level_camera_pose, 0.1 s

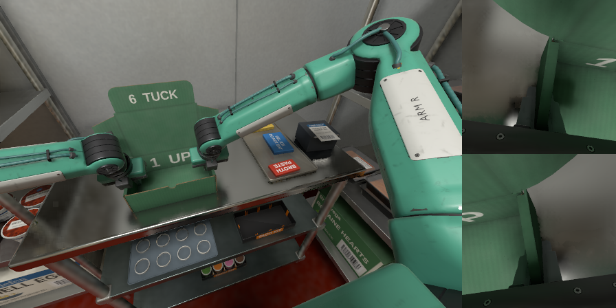R -78 449 470, -12 90 41, 96 0 29, 10. L -307 449 400, -13 90 41, 96 0 30, 10. Base. Head -18 40. Camera 469, 0 64 77, 100 0 0
R480612368488590541596500529010 L423612350487590541596500530010 B500500500 E500500

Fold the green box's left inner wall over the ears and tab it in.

R480616368487590542596500529026 L423617351488590542596500528026
